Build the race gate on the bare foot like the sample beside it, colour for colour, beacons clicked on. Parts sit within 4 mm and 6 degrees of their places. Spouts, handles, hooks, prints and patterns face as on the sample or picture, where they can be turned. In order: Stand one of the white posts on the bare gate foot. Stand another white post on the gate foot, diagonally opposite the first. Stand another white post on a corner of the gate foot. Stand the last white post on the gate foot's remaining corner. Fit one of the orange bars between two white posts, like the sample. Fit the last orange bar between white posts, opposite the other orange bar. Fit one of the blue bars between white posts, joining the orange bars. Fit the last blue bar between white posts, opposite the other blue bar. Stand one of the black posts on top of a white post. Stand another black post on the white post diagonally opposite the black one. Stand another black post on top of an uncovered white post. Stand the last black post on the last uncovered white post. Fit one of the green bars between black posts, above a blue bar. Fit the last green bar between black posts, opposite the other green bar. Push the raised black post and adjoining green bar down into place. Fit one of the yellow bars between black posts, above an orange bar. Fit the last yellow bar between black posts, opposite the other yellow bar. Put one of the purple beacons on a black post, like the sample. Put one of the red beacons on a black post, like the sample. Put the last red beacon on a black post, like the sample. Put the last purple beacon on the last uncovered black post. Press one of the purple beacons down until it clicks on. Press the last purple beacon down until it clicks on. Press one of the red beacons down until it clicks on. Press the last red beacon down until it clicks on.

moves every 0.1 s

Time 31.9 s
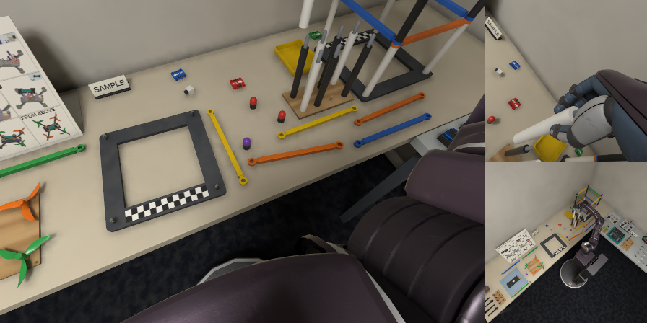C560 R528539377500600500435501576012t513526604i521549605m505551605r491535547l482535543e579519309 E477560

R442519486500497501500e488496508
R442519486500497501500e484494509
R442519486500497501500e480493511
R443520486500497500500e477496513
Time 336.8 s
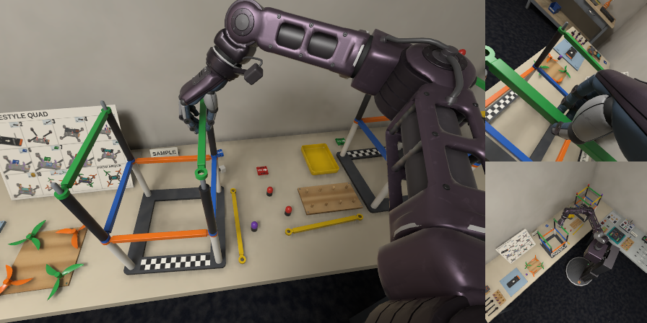C547 R478575346501600495401500483009t512528605i518551605m503550605r489549602l477548591e558540323 E477547

R499496501498500500500
R498495502497500500500
R498495502497500499500
R499496500497500499500
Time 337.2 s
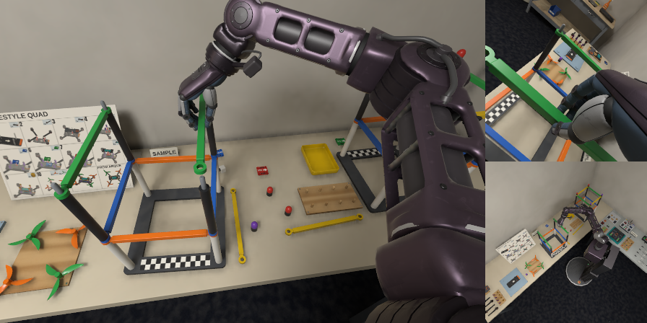C547 R478573347501600491401500483009t512528605i518551605m503550605r489549602l477548591e556540323 E477547

R499498499
R500501499
R500502498
R500503498
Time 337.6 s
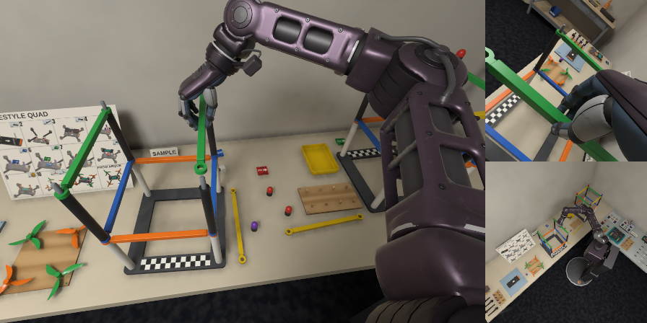C547 R478574347501600490401500483009t512528605i518551605m503550605r489549602l477548591e555540323 E477547

R499503499
R499503499
R499503499
R499503498
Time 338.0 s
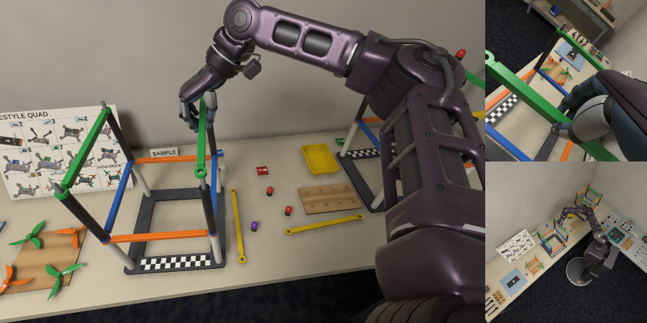C547 R478575347501600490401500483009t512528605i518551605m503550605r489549602l477548591e556541323 E477547

R500502497
R499500499
hold
hold
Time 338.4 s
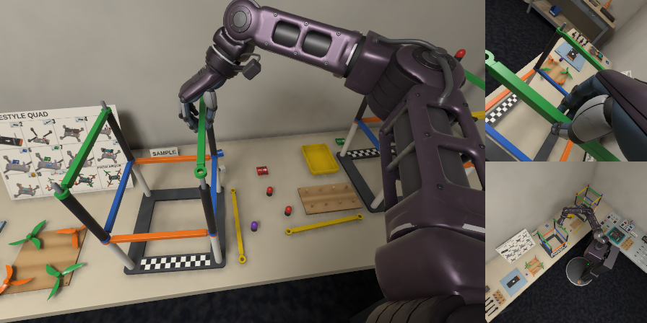C547 R478575347501600490401500483009t512528605i518551605m503550604r489549602l477548591e555541323 E477547

hold
hold
hold
R500494499
R500486499
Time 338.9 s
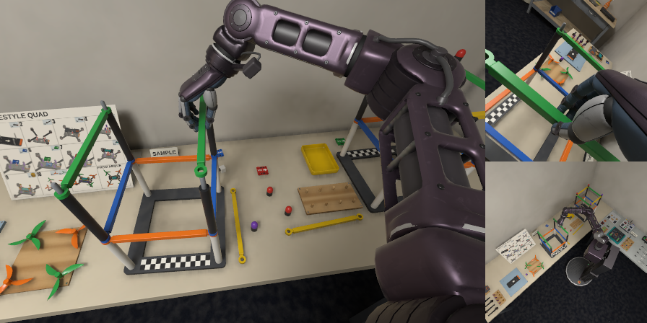C547 R478574347501600490401500483009t512528605i518551605m503550605r489549602l477548591e555541323 E477547

R499481499
R499482498
R499488498
hold
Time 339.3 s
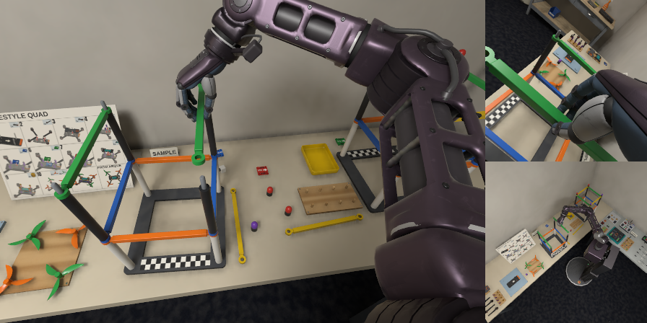C547 R478568347501600490401500483009t512528605i518551605m503550605r489549602l477548591e555538323 E477547

hold
hold
R500506496501499500500
R500513494502499500500
R500516494503500500500
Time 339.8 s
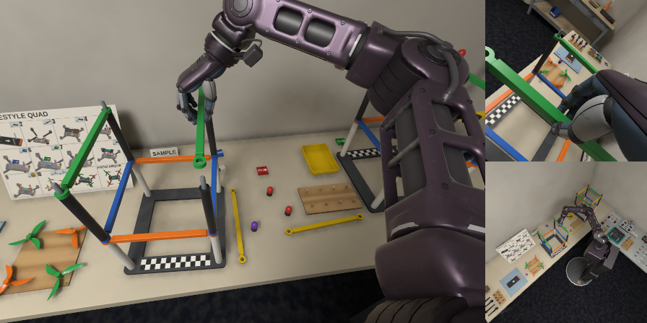C547 R478570346501600491402500482009t512528605i518551605m503550605r489549602l477548591e555539323 E477547

R500514495
R499509496501500500500
hold
R499500499
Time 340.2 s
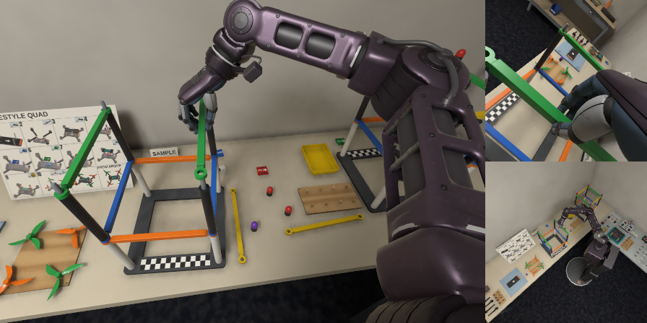C547 R478575345501600493402500483009t512528605i518551605m503550605r489549602l477548591e557541323 E477547

hold
hold
R500498499
R499497501499500500500
R499496503498499500500
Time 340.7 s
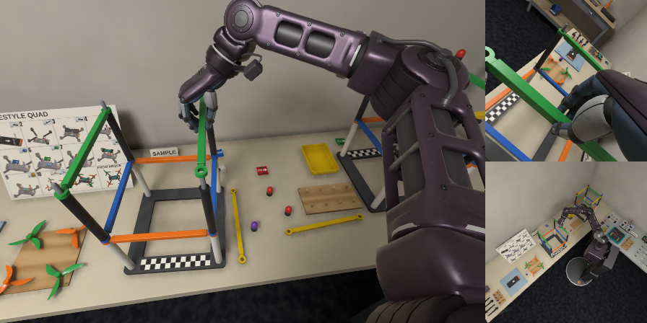C547 R478574346501600492402500483009t512528605i518551605m503550605r489549602l477548591e556541323 E477547

R499496502497499500500
R499496501497500500500
hold
R499500499499500500500
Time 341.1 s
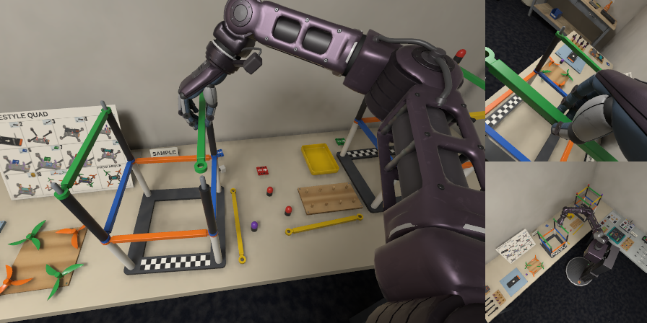C547 R478573347501599489402499482009t512528605i518551605m503550605r489549602l477548591e555541323 E477547

R499502499
R499502499
R499502499
R500503498
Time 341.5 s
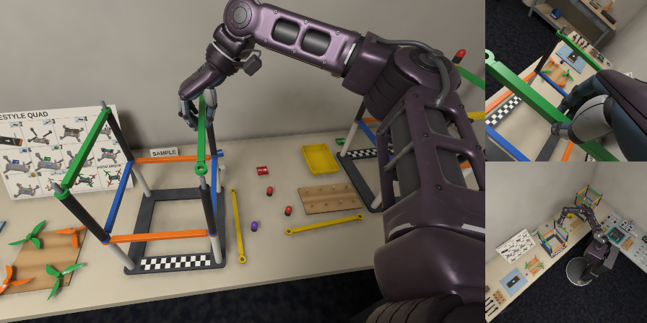C547 R478574347501599489402499482009t512528605i518551605m503550605r489549602l477548591e555542324 E477547

R500504498
R500504498
R499502497
R499500499
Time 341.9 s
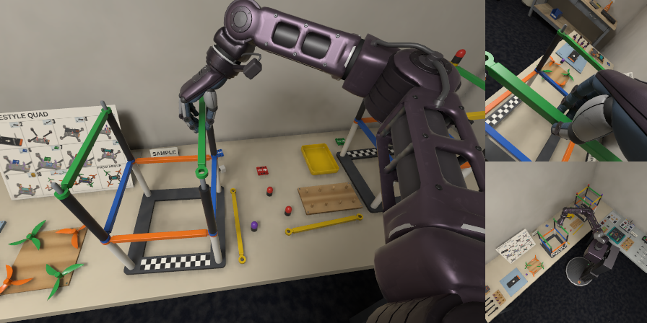C547 R478575347501599489402499482009t512528605i518551605m503550604r489549602l477548591e555542324 E477547

hold
hold
hold
hold
hold
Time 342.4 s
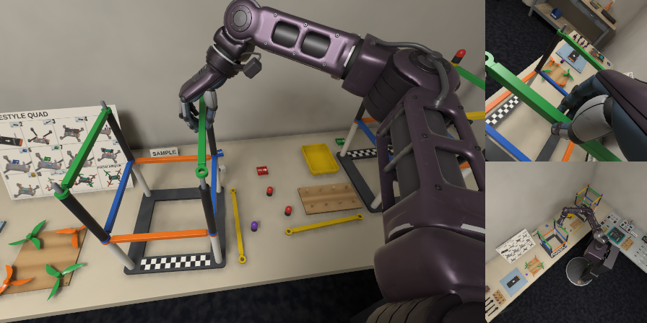C547 R478575347501599489402499482009t512528605i518551605m503550604r489549602l477548591e555542324 E477547

R499494498
R499487498e499490499
R499481499e498483498
R499481499
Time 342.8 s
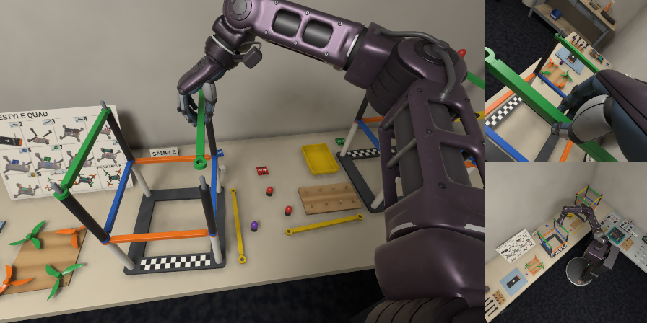C547 R478570347501599489402499482009t512528605i518551605m503550605r489549602l477548591e554539323 E477547

R499487498
hold
hold
hold
R501505496503501499500
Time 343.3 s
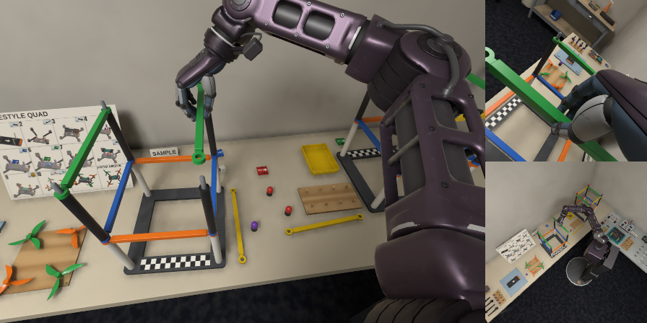C547 R478568347501599489402499482009t512528605i518551605m503550605r489549602l477548591e554537323 E477547

R501511493505502499500
R501514493505501499500
R501513495504501500500
R500509497
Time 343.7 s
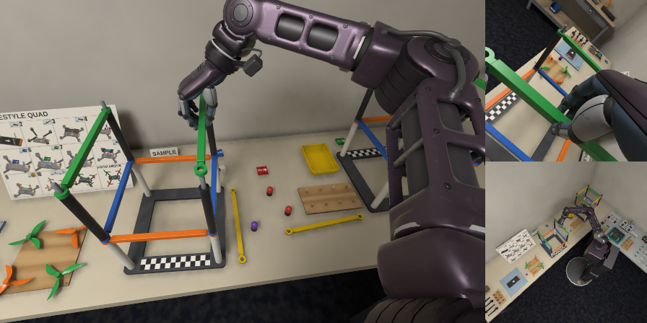C547 R478572346502600494401501483009t512528605i518551605m503550605r489549602l477548591e557538322 E477547

hold
hold
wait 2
R499500499
hold
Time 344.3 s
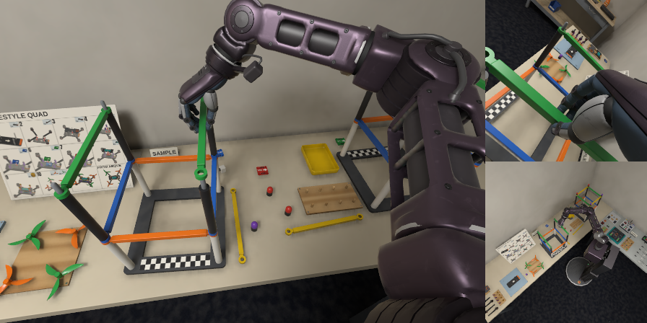C547 R478574345502600495401501484009t512528605i518551605m503550605r489549602l477548591e558539322 E477547

R499501499
hold
R499501498
R499501498
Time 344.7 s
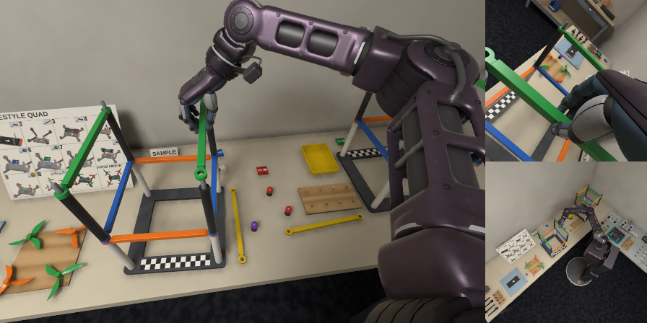C547 R478575345502600495401501484009t512528605i518551605m503550605r489549602l477548591e558539322 E477547

hold
R500501499
R500502499
R499502499
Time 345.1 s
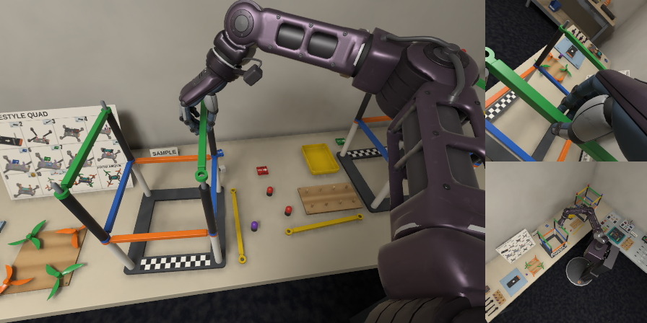C547 R479576345502600495401501484009t512528605i518551605m503550605r489549602l477548591e558539322 E477547

R499502498
R499503498
R500504498
R500504499
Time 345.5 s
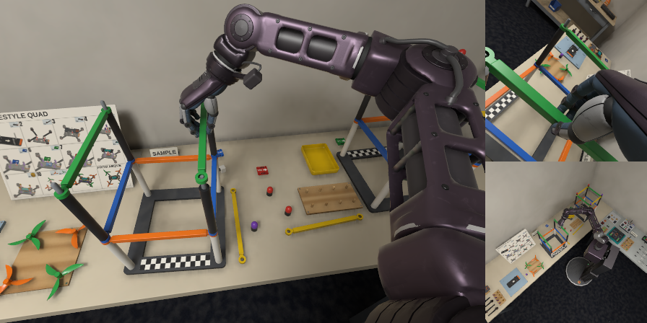C547 R479577345502600495401501484009t512528605i518551605m503550605r489549602l477548591e558540322 E477547

R500504499
R500504499500501500500
R501504499
R501505499
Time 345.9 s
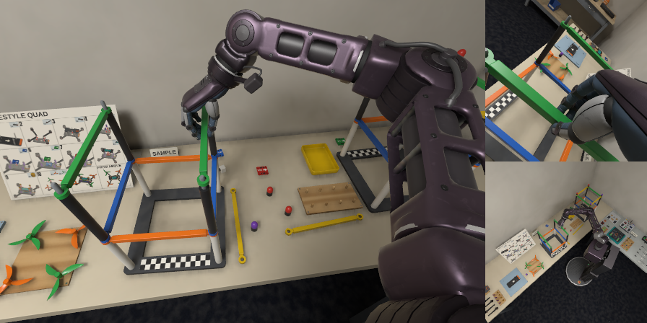C547 R479579346502600495401501485009t512528605i518551605m503550605r489549602l477548591e558541322 E477547

R501505499
R500504499501501500500
R500504499
R500504499
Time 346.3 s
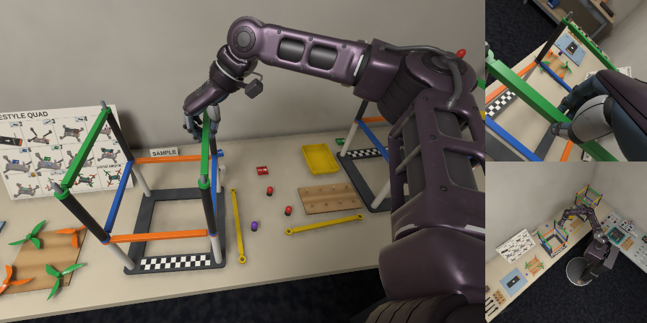C547 R479581346502600496401501486009t512528605i518551605m503550605r489549602l477548591e559542322 E477547

R500504499
R499504499
R499505499
R499504499
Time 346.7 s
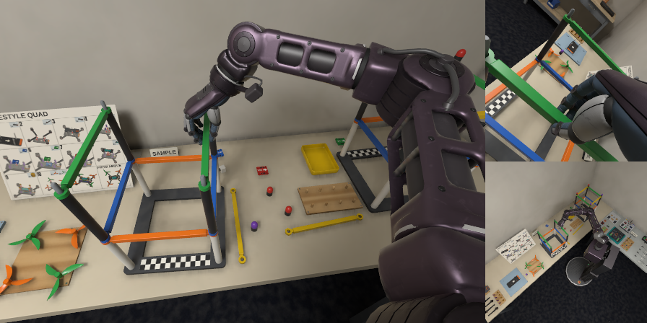C547 R479583346502600496401501486009t512528605i518551605m503550605r489549602l477548591e559543322 E477547

hold
R499499499
hold
hold
R500500498
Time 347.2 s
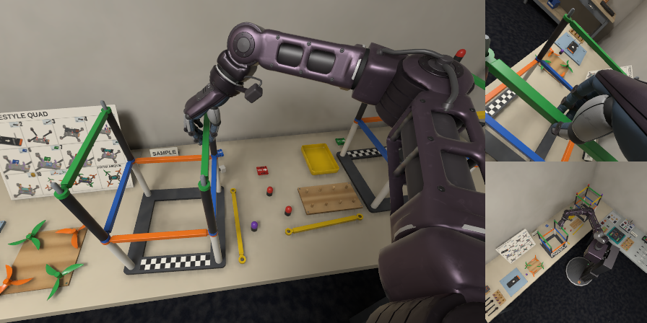C547 R479583346502600496401501486009t512528605i518551605m503550605r489549602l477548591e559543322 E477547

hold
hold
R499499499t499514496i500495499
R499498499t499506498i500498499m500498499r500499500
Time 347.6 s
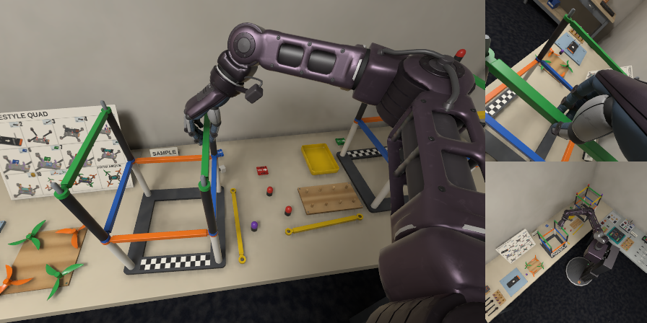C547 R479583346502600496401501486009t512528605i518551605m503550605r489549602l477548591e559543322 E477547

R499497499t500499500i500501500m500501500r500501500
Rt500497500i500503500m500503500r500503500l500503500
Rt500496500i500505500m500504500r500505500l500505500
R500497498t500490499i500509500m500510500r500510500l500511500
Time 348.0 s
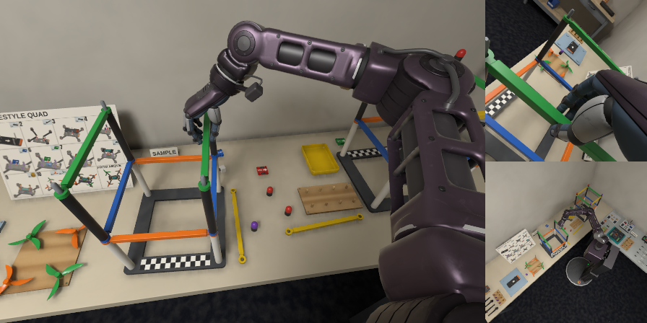C547 R479582346502600496401501486015t512526605i518554605m503552605r489552602l477550591e559543322 E477547

R500490498t500492499i500506500m500507500r500508500l500510500
R499483499t500495499i500503500l500508500
R499476502500502500500t500499500l500504500
R498474507500503500500
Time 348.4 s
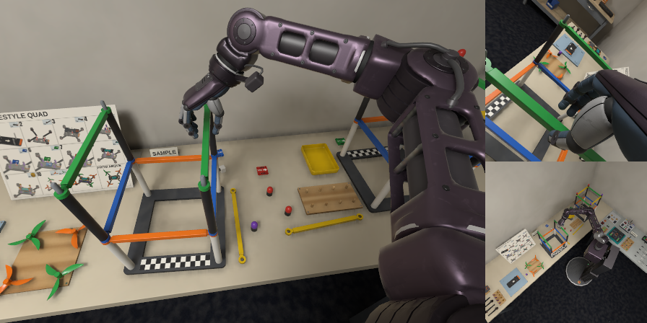C547 R479578346502600496401501486028t512518604i518560605m503559605r489559602l476560591e559541322 E477547

R498479517500507500500
R497487527501511500500m501500501
R496494539502515499500
R495497546502518500500t500501500e481493504
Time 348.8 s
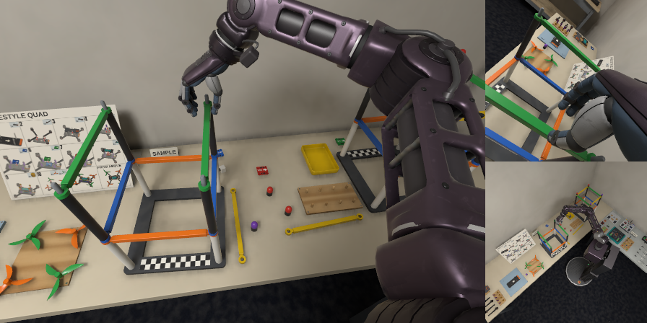C547 R479571357501600496400501500028t512519605i518559605m503559605r489560602l476561591e554538323 E477547

R495499550503519500500
R496499547503518500500
R496499538503515500500
R497500527502511500500
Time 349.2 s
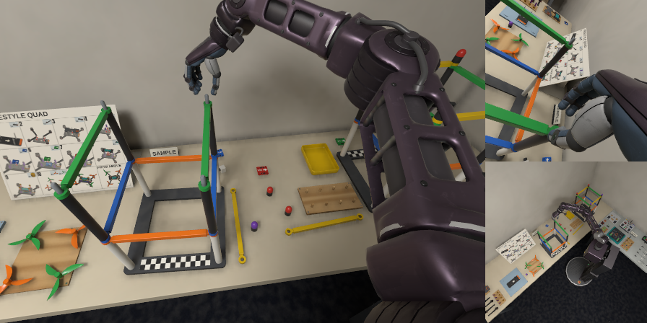C547 R477570375500600498403501523027t512519605i518559605m504559606r489560602l476561591e545537325 E477547

R498500513
R500500504501502500500
R500499499
hold
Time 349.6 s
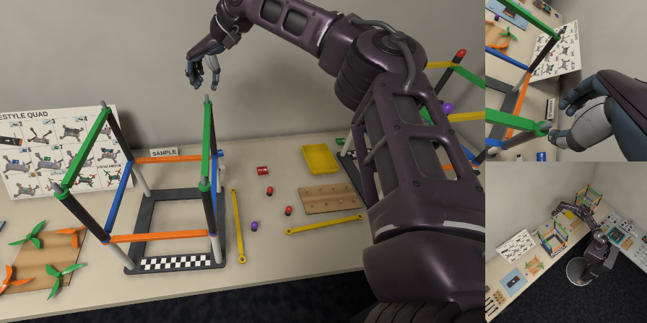C547 R477571379500600499404500528027t512520605i518559605m504559606r489560602l476561591e543537325 E477547

hold
R499508498
R499517498
R500522498
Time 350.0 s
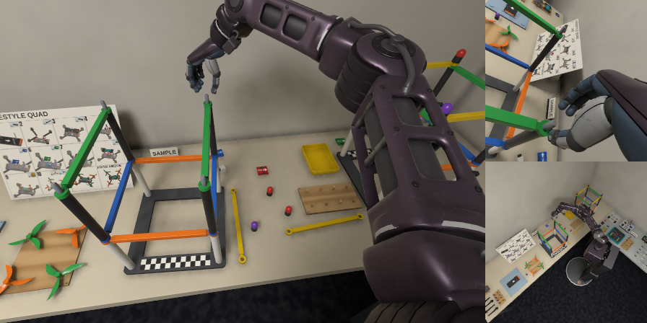C547 R477574379500600500404501528027t512520605i518559605m504559606r489560602l476561591e543539326 E477547

R500519498
R500512498
hold
hold
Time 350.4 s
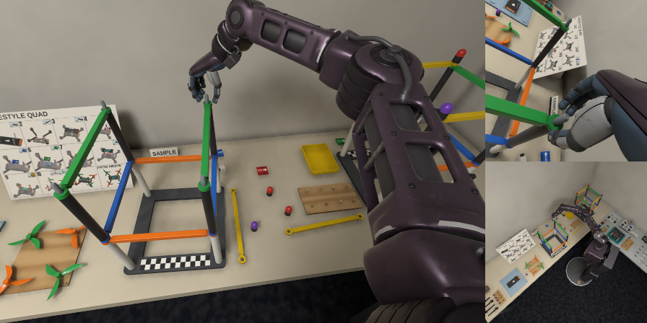C547 R477579379500600500404500528027t512520605i518559605m504559606r489560602l476561591e544541326 E477547

hold
Rt500506500i500489500m500494500r500494500l500494500
hold
Ri500494500m500494500r500494500
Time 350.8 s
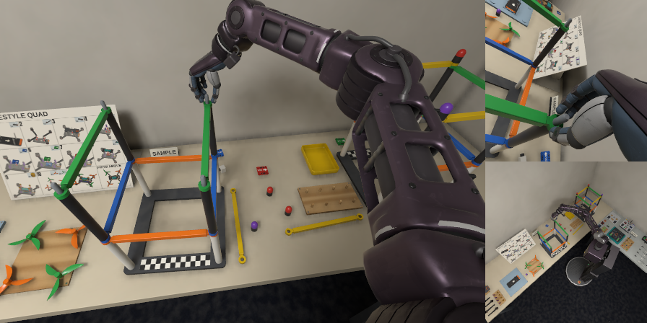C547 R477579379500600500404500528016t512524605i518551606m504554606r489555602l476556592e545541326 E477547

Rt500505500i500497500m500494500r500494500l501495500
Rt500505500i500499500r500495500l501495500
Rt501505499i500495499m500498499
Rt502518493i499489496m500495497l500498500
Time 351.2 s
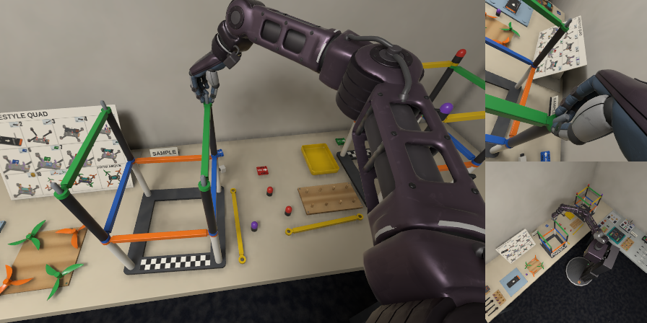C547 R477579379500600500404500528008t513529605i518549606m504550606r489550602l477551592e544541326 E477547

Rt500501500i499500500m500499500
Ri500501500
Rt501502500i500497499m500502501r500494500l500495500
Rt502510497i500493498m500499499
Rt501510496
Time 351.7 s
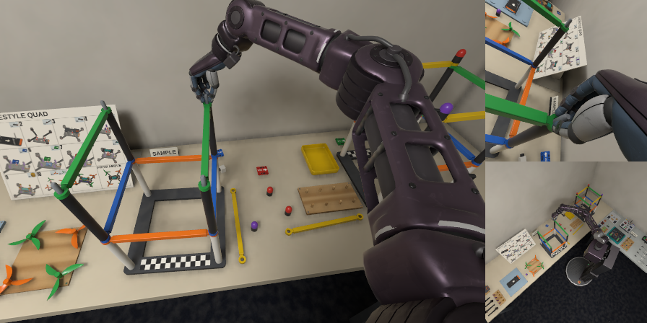C547 R477579379500600500404500528005t512531604i518548605m504549605r489547603l477549592e545541326 E477547

Rt501507497m500498499r500497499l500497500
Rt500503499i499496499m500499500
R500501498t500501500
R500502498
R500504499t501502500i500497499m500501500
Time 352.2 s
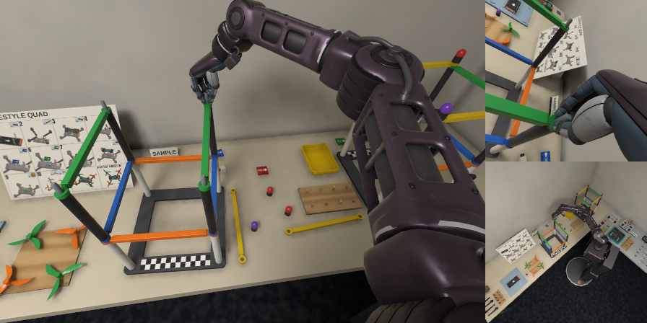C547 R477580379500600500404500528004t512531604i517547605m504548605r489543602l477544592e545542326 E477547

R499504499t501502500
R499504499t501501500i500499500
R499506499
R500507499i500501500
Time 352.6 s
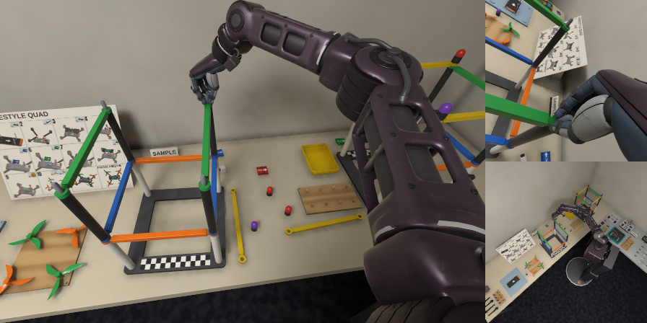C547 R477580379500600500404500528004t513530605i517545605m504548604r489543602l477544592e545542326 E477547

R500507500t500501499
R500507500
R500507500
R499507499t500503500
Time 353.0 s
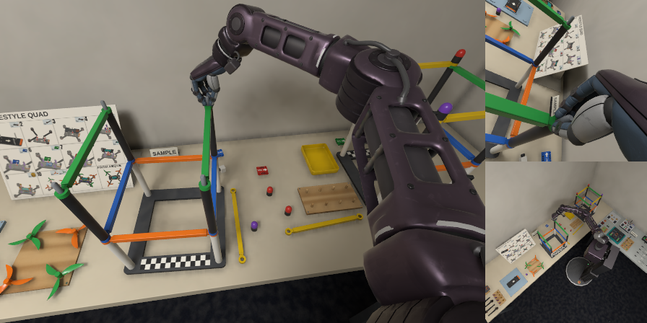C547 R477582379500600500404500528005t513529604i517545604m504548604r489543602l477544592e545543326 E477547

R499508499t500508498i500499500m500499500
R500509499t500513496i500497500m500498500
R500510499t500510497i500498500
R500512500t500507498i500499500m500499500
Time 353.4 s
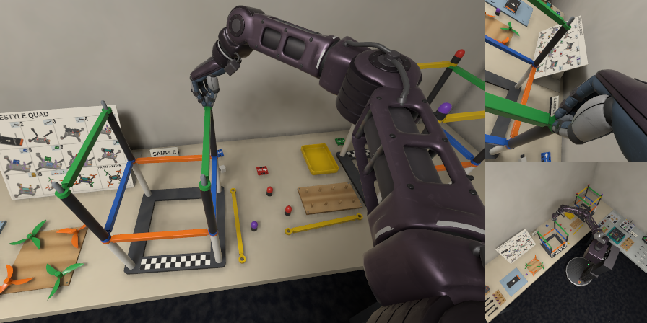C547 R477582379499600500404499528003t513530604i517545605m504548605r489543602l477544592e545543327 E477547

R500514501t500505498m500501500e500501500
R501515501t500504499m500501500e501503500
R501516501t500503499e501504500
R499501501499500499500i500501501
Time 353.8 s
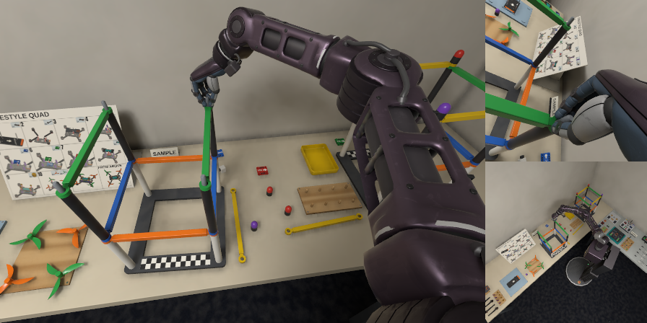C547 R477582379499600501404498529004t513529604i517544604m504547604r489543602l477544592e545543327 E477547

Rt500503499m500501501
hold
hold
R500502498
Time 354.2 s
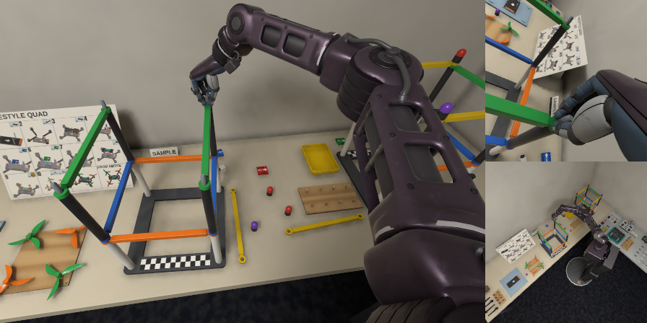C547 R477581379499600500404499529004t513530604i517545605m504548605r489543602l477544592e545542326 E477547

hold
hold
R500501499500500499500t500502500
R500500499t500498500i500505500m500504500r500505501l499505501
R500500499t500493500i500511500m500508500r500510500l499511501
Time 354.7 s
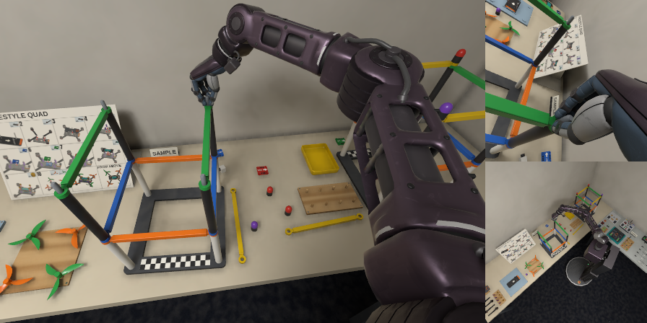C547 R477581379500600500404500528005t513530604i517546605m504549605r489543602l476545592e545542326 E477547

R500499499t500490500i500514500m500510500r500513500l500514500
Rt500491500i500513500m500509500r501510500
R499497498i500509500m500507500r500509500l501507499
R499490498i500502500m500502500l501504500
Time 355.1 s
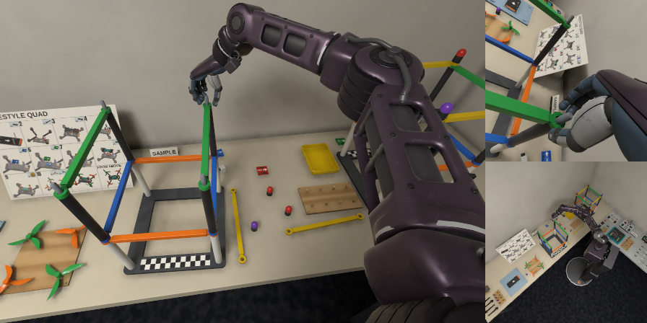C547 R477581379500600500404500528025t513521604i517559605m504559605r489555602l476558592e545542326 E477547

R499482498
R500473497r500501500
R501470495500499500500
R508473486500495499500
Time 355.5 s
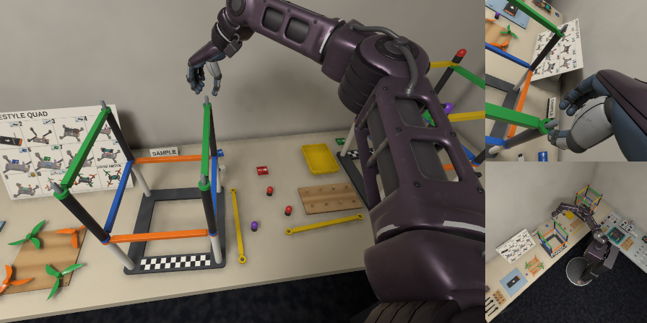C547 R478572378500600500404500528028t513519604i517560605m504560605r489560602l477561592e544538325 E477547

R515481477500492499500
R523496472500490500500
R528511471500490500500e539506491
R532529476499491500500e539513490
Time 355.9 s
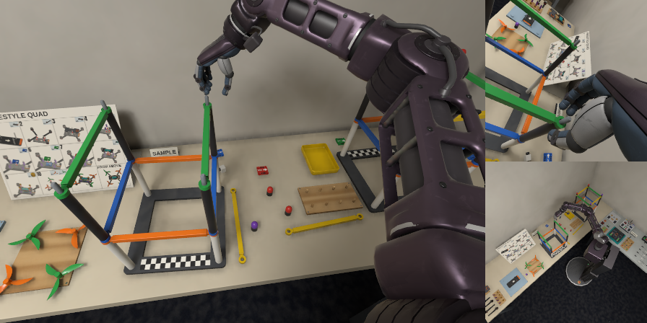C547 R486570369501600500401501516028t513519604i517560605m504560605r489560602l477561592e556538323 E477547

R533541482499492500500
R531549489499494500500
R530552493500495499500
R526553494500496499500
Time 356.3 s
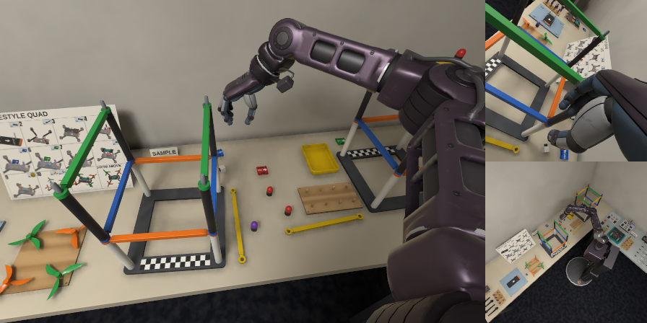C547 R498588364501600500400501508028t513519604i517560605m504560605r489560602l477561592e568546319 E477547

R522556493500496500500
R515557491500496500500e511521494
R510558489500496500500e506519496
R504559487500496500500
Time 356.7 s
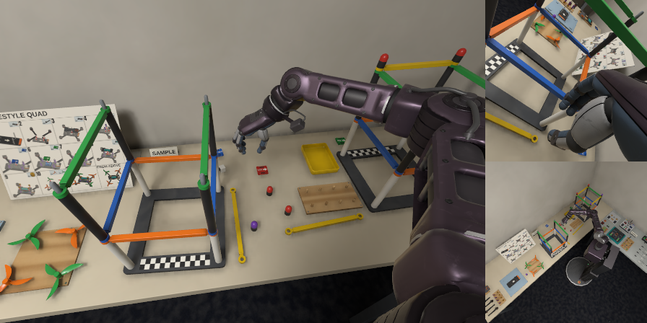C547 R505610361501600500400501502028t513519604i517560605m504560605r489560602l477561592e573555316 E477547

R498557485500496500500
R492558483500495500500
R488556482500495500500
R486556480500495500500
